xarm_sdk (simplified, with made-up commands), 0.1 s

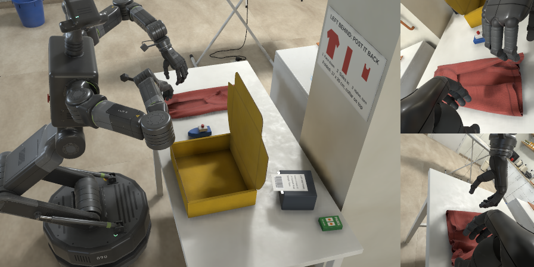R 346 -52 84, 4 7 -100, 57 82 8, 41, tips 15 19 124, 21 75 126, 4 75 125, -13 76 122, -28 77 109. L 438 91 85, -5 7 -100, -63 77 8, 42, tips 15 -19 124, 21 -75 125, 4 -76 125, -13 -75 121, -28 -77 109. Base. Camera 146 -1503 1187, 19 73 -66, 97 -25 0
right.set_servo_cartesian([346.0, -51.6, 83.6, 175.6, -0.4, 145.4])
right.set_gripper_position(366)
right.move_thumb(14.9, 18.6, 124.4)
right.move_index(20.9, 74.7, 125.8)
right.move_middle(4.2, 75.2, 125.2)
right.move_ring(-12.5, 75.6, 121.6)
right.move_little(-27.7, 77.4, 108.9)
left.set_servo_cartesian([437.6, 91.3, 84.6, 175.4, 0.3, -140.5])
left.set_gripper_position(368)
left.move_thumb(14.8, -18.7, 124.1)
left.move_index(21.2, -75.1, 125.2)
left.move_middle(4.3, -75.5, 125.0)
left.move_ring(-12.8, -75.5, 121.4)
left.move_little(-27.8, -77.4, 109.2)
base.move(0.0, 0.0, 0.0)

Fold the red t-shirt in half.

right.set_servo_cartesian([355.6, -59.3, 76.5, 177.2, -0.3, 136.9])
right.set_gripper_position(365)
right.move_thumb(15.0, 18.3, 124.4)
right.move_index(20.9, 74.7, 125.7)
right.move_middle(4.3, 75.3, 125.1)
right.move_ring(-12.5, 75.7, 121.6)
right.move_little(-27.6, 77.6, 108.9)
left.set_servo_cartesian([412.1, 79.5, 77.4, 177.3, 0.0, -133.9])
left.set_gripper_position(367)
left.move_thumb(14.9, -18.5, 124.1)
left.move_index(21.2, -75.1, 125.1)
left.move_middle(4.4, -75.6, 125.0)
left.move_ring(-12.7, -75.6, 121.4)
left.move_little(-27.8, -77.6, 109.2)
